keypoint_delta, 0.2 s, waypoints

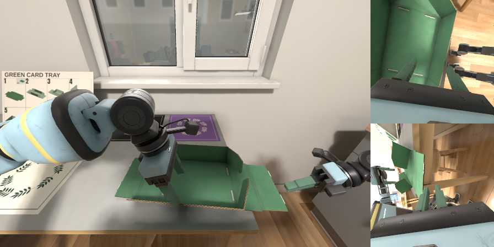R 326 396 270, -87 48 4, 47 83 29, 16. L -19 309 221, 34 94 -5, -8 -3 -100, 75. Base. Head 0 31. Camera 1174, 0 52 85, 100 0 0

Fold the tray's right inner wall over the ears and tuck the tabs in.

R503519498496486506493489498 L500510496499500500499501500 B500500500
